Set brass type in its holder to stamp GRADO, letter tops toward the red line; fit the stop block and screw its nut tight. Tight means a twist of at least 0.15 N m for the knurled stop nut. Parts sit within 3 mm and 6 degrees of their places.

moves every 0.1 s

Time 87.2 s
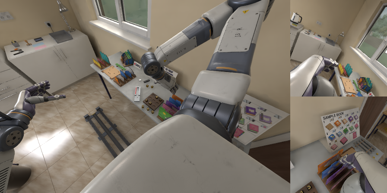C552 R530605351497592540596514475096t515488623i521606624m504606625r487607622l472604602e573516341 L396584323547534582582517446096t515512623i521394624m504394625r487393622l472396602e394610196 E454552

hold
B501500498
B503500492
B505500484
B508500476
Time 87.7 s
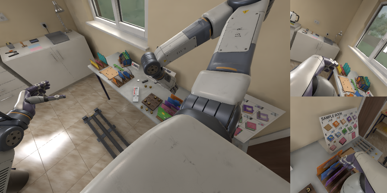C552 R530605351497592540596514475096t515488623i521606624m504606625r487607622l472604602e572516342 L396584323547534582582517446096t515512623i521394624m504394625r487393622l472396602e395610195 E454552

B511500468
B514501460
B516501453
B519502447
B522503441
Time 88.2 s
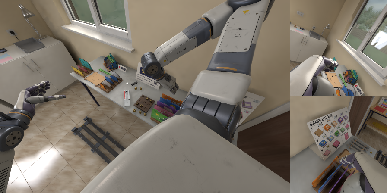C552 R530605351497592540596514475096t515488623i521606624m504606625r487607622l472604602e571516342 L396584323547534582582517446096t515512623i521394624m504394625r487393622l472396602e396610193 E454552

B525504435
B526506431
B528508426
B528510423
B529512420
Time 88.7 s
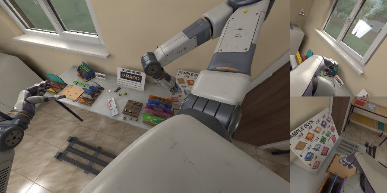C552 R530605351497592540596514475096t515488623i521606624m504606625r487607622l472604602e571516343 L396584323547534581582517445096t515512623i521394624m504394625r487393622l472396602e397610192 E454552

B530515418
B530517418
B528518418
B526520418
B525521420
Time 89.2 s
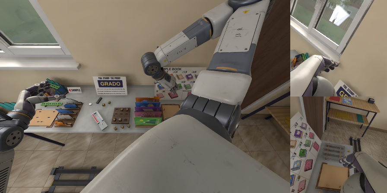C552 R530605351497592540596514475096t515488623i521606624m504606625r487607622l472604602e572516343 L396584323547534581582517445096t515512623i521394624m504394625r487393622l472396602e397610193 E454552

B523521421
B520521425
B517521429
B514521434
B512519439
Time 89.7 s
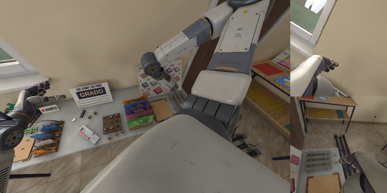C552 R530605351497592540596514475096t515488623i521606624m504606625r487607622l472604602e572516343 L396584323547534581582517445096t515512623i521394624m504394625r487393622l472396602e396610194 E454552

B511517444
B508515451
B506514457
B505511466
B503509473
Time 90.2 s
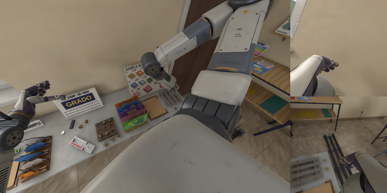C552 R530605351497592540596514475096t515488623i521606624m504606625r487607622l472604602e573516342 L396584323547534581582517446096t515512623i521394624m504394625r487393622l472396602e395610195 E454552

B502506481
B502503488
hold
hold
hold
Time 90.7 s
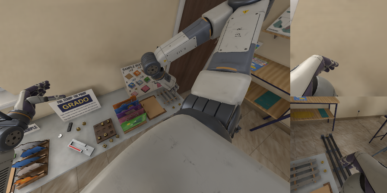C552 R530605351497592540596514475096t515488623i521606624m504606625r487607622l472604602e573516341 L396584323547534581582517446096t515512623i521394624m504394625r487393622l472396602e394610196 E454552

hold
hold
hold
hold
hold
hold
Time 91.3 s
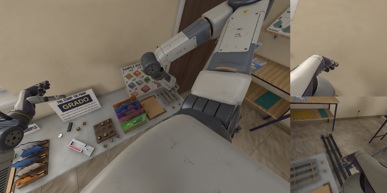C552 R530605351497592540596514475096t515488623i521606624m504606625r487607622l472604602e573516341 L396584323547534582582517446096t515512623i521394624m504394625r487393622l472396602e394610196 E454552

R500503500 L500503500
R500509500e500509500 L500509500e500509500
R500517500e501518500 L500517500e500518500
R500523500e499522501 L500524500e501522499
R499525500e497522502 L500525500e501522499
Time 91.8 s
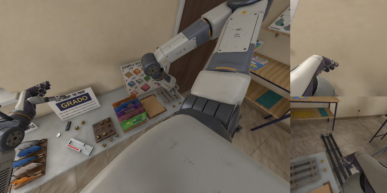C552 R530606351497592540596514475096t515488623i521606624m504606625r487607622l472604602e573517342 L396585323547534581582517446096t515512623i521394624m504394625r487393622l472396602e395611196 E454552

R499523500e499521501 L500523500e500521500
R500521500e500521500 L500521500e500521500
R501520500e501520499 L500520500e500520501
R500521500e500521500 L500521500e500521500
R500520500e501521500 L500520500e500521501
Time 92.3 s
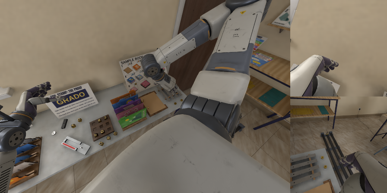C552 R530607351497592540596514475096t515488623i521606624m504606625r487607622l472604602e572517342 L396586323547534582582517446096t515512623i521394624m504394625r487393622l472396602e395611196 E454552

R500515501e503518498 L500515500e498518502
R500508500e503511497 L500507500e498512502
hold
L500499500
hold
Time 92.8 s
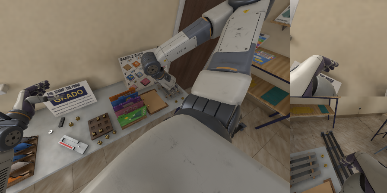C552 R530605351497592540596514475096t515488623i521606624m504606625r487607622l472604602e573516341 L396584323547534582582517446096t515512623i521394624m504394625r487393622l472396602e394610196 E454552

hold
hold
R500500500 E513499
E538498
E572497
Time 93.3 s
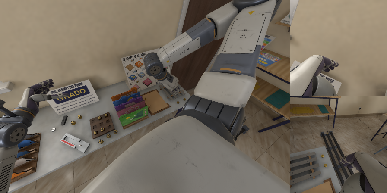C552 R536605349499592540594514470096t515488623i521606624m504606625r487607622l472604602e579516337 L401584328551534579579517441096t515512623i521394624m504394625r487393622l472396602e393610202 E457552

E604496
E626495
E635495
E630495
E611496
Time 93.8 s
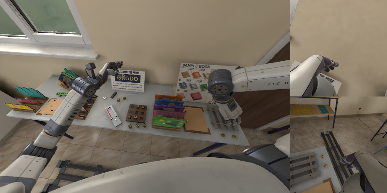C551 R600606303524592532558514420096t515488623i521606624m504606625r487607622l472604602e627517268 L479584367588534533528517406096t515512623i521394624m504394625r487393622l472396602e397611271 E494551

E580497
hold
hold
hold
hold
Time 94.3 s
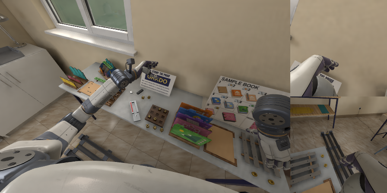C550 R616606273532592525533514407096t515488623i521606624m504606625r487607622l472604602e633517232 L517585368594534507502517402096t515512623i521394624m504394625r487393622l472396602e412611297 E509550

hold
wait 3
Li499500500m500513500r500505501
Li496500500m500539491r500528499l501515506
Li495500500m501556468r501560478l505546502
Li495500500m502547454r502559452l507563478
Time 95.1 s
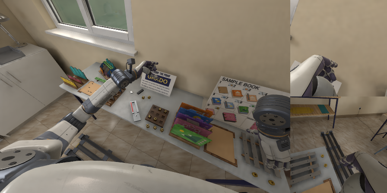C550 R616606272532592525533514407096t515488623i521606624m504606625r487607622l472604602e633517231 L518585368594534507501517401078t515512623i517395624m505444606r486440612l474428609e412611297 E510550

Lm502523460r504535447l506548454
Lm501506479r502508466l504519457
Lm501501492l500501478
Ll501500496
Lm500500499r500500499l501500498
L501500499l501500498
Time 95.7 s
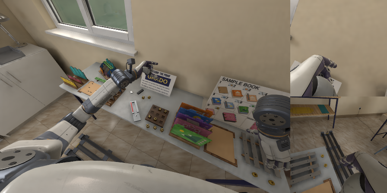C550 R616606272532592525533514407096t515488623i521606624m504606625r487607622l472604602e633517231 L518585368594534507501517401072t515512623i515395624m506456574r490460567l479462562e412611297 E510550

L507500497498501500500l500499498
L517501493494503500500e508496509
L528501487489505500500e512492515
L538502480485506501500e519490519
L546503473482507503500e525486524
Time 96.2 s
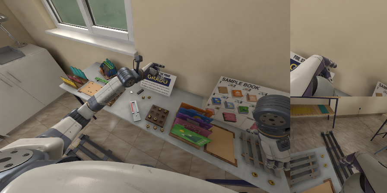C550 R616606272532592525533514407096t515488623i521606624m504606625r487607622l472604602e633517232 L529585361594534496495502400072t515512623i515395624m506456574r490460566l479461560e418609303 E510550

L551504465480507506500e530481528
L553506458479506509500e534475530
L550509453480505514500e538469531
L543514450482503519500e540463530
L533518451485500523500e541458527
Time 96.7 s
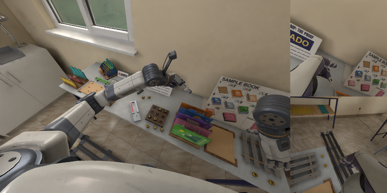C550 R616606272532592525533514407096t515488623i521606624m504606625r487607622l472604602e632517231 L555590337584547472490464407072t515512623i515395624m506456574r490460566l479461560e438594318 E510550

L522521456490495526500e541453523
L509522463495491527500e540451518
L498522472500488528500e539450513
L489519483506486527500e536450508
L483513493510485525500e534452503
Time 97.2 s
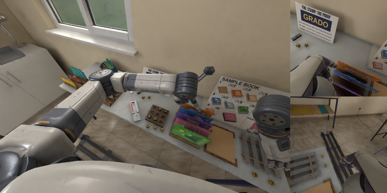C550 R616606272532592525533514407096t515488623i521606624m504606625r487607622l472604602e632517232 L558603319557581483527462411072t515512623i515395624m506456574r490460566l479461560e459568327 E510550

L480508500513484521500e530459499
L479503504514485517500e524466497
Re499499500 L481498506513488514500e520470496
L485497507511491510500e514476496
L491497505508494506500e509485497
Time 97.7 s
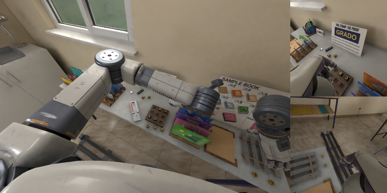C550 R616606272532592525533514407096t515488623i521606624m504606625r487607622l472604602e632516232 L546605323531594516556496417072t515512623i515395624m506456574r490460566l479461560e471550325 E510550

L496498503504497503500
hold
L500500500
hold
hold
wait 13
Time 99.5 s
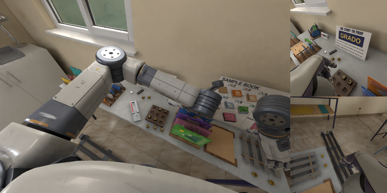C550 R616606272532592525533514407096t515488623i521606624m504606625r487607622l472604602e632516232 L545604324528594520558500418072t515512623i515395624m506456574r490460566l479461560e472549325 E510550

L492500493t500497501i500506501
L483502486t500488502i500517502
L477509481t500489501i500516501
L475517479t500487500i500513500e489525503
L478526480t500491500i500511500e491532502
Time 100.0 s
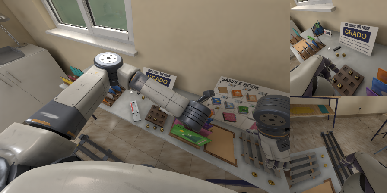C550 R616606272532592525533514407096t515488623i521606624m504606625r487607622l472604602e632516232 L535610315528594520558500418048t515498624i515414625m506456574r490460566l479461560e468554326 E510550

L483532486t500489500i500513500e494527500
L489533491t500487500i500513500e497520499
L492533493i500511500e499518498
L494532494t500490500i500505500e501517497
L496532496t500491500i500504500e501516497
